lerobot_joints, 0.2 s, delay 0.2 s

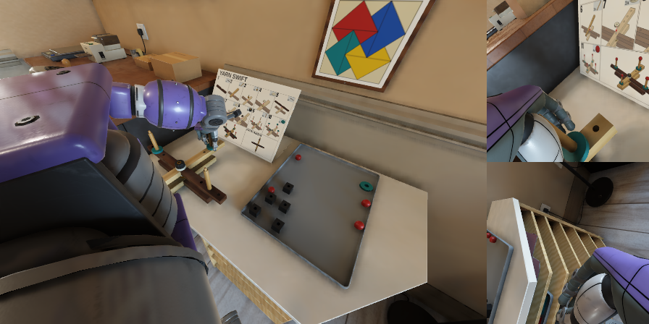R joints -32 37 -18 132 -146 4 -97, 171 -53 12, 23 96 -15, 70 -27 -66, 4, tips 15 37 125, 21 56 125, 4 56 125, -12 57 122. L joints 127 108 -115 109 45 -81 112, 284 621 81, 2 0 -100, 18 -98 0, 42, tips 15 -18 124, 24 -75 125, 7 -75 125, -10 -40 63. Torso joints 328. Base. Head 63 44. Camera 151 73 512, 33 64 -70, 89 -46 0
{"right_j1.pos": -31.9, "right_j2.pos": 36.9, "right_j3.pos": -18.3, "right_j4.pos": 132.4, "right_j5.pos": -145.9, "right_j6.pos": 4.3, "right_j7.pos": -97.4, "right_grip.pos": 5, "right_thumb_x.pos": 15.0, "right_thumb_y.pos": 37.0, "right_thumb_z.pos": 124.6, "right_index_x.pos": 21.2, "right_index_y.pos": 56.3, "right_index_z.pos": 125.0, "right_middle_x.pos": 3.8, "right_middle_y.pos": 56.4, "right_middle_z.pos": 125.1, "right_ring_x.pos": -12.4, "right_ring_y.pos": 56.9, "right_ring_z.pos": 121.6, "left_j1.pos": 126.9, "left_j2.pos": 108.1, "left_j3.pos": -114.6, "left_j4.pos": 108.9, "left_j5.pos": 45.1, "left_j6.pos": -81.1, "left_j7.pos": 112.4, "left_grip.pos": 44, "left_thumb_x.pos": 14.8, "left_thumb_y.pos": -17.9, "left_thumb_z.pos": 124.2, "left_index_x.pos": 24.2, "left_index_y.pos": -75.2, "left_index_z.pos": 125.4, "left_middle_x.pos": 6.5, "left_middle_y.pos": -74.7, "left_middle_z.pos": 125.1, "left_ring_x.pos": -9.7, "left_ring_y.pos": -40.3, "left_ring_z.pos": 62.9, "t1.pos": 327.9, "forward.pos": 0.0, "left.pos": 0.0, "turn_left.pos": 0.0, "pan.pos": 62.9, "tilt.pos": 44.0}

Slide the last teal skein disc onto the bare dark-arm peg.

{"right_j1.pos": -31.9, "right_j2.pos": 36.9, "right_j3.pos": -18.3, "right_j4.pos": 132.4, "right_j5.pos": -145.9, "right_j6.pos": 4.3, "right_j7.pos": -97.4, "right_grip.pos": 4, "right_thumb_x.pos": 15.6, "right_thumb_y.pos": 37.9, "right_thumb_z.pos": 124.1, "right_index_x.pos": 21.2, "right_index_y.pos": 56.2, "right_index_z.pos": 124.8, "right_middle_x.pos": 3.7, "right_middle_y.pos": 56.6, "right_middle_z.pos": 125.1, "right_ring_x.pos": -12.4, "right_ring_y.pos": 57.2, "right_ring_z.pos": 121.6, "left_j1.pos": 129.3, "left_j2.pos": 110.0, "left_j3.pos": -110.8, "left_j4.pos": 110.7, "left_j5.pos": 46.2, "left_j6.pos": -85.8, "left_j7.pos": 108.2, "left_grip.pos": 50, "left_thumb_x.pos": 14.7, "left_thumb_y.pos": -15.4, "left_thumb_z.pos": 124.7, "left_index_x.pos": 24.2, "left_index_y.pos": -78.5, "left_index_z.pos": 125.9, "left_middle_x.pos": 6.5, "left_middle_y.pos": -78.4, "left_middle_z.pos": 125.1, "left_ring_x.pos": -9.8, "left_ring_y.pos": -40.2, "left_ring_z.pos": 65.0, "t1.pos": 328.2, "forward.pos": -0.1, "left.pos": 0.1, "turn_left.pos": 0.0, "pan.pos": 62.8, "tilt.pos": 44.1}
